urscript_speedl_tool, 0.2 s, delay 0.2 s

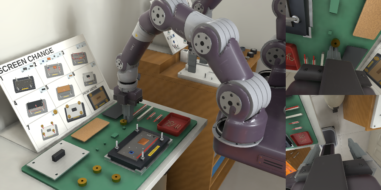R 215 506 1210, 0 100 0, 54 0 84, 94. L -49 660 1068, 0 100 -1, -85 0 53, 3. Base. Camera 682, 0 47 88, 100 -1 0

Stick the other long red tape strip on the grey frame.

speedl(in_tool([0.000, 0.000, 0.000, 0.00, 0.00, 0.00]), a=5) # right
rq_move(0) # right
speedl(in_tool([-0.004, 0.002, -0.010, 0.00, 0.00, 0.00]), a=5) # left
rq_move(254) # left
set_base([0.000, 0.000, 0.00])
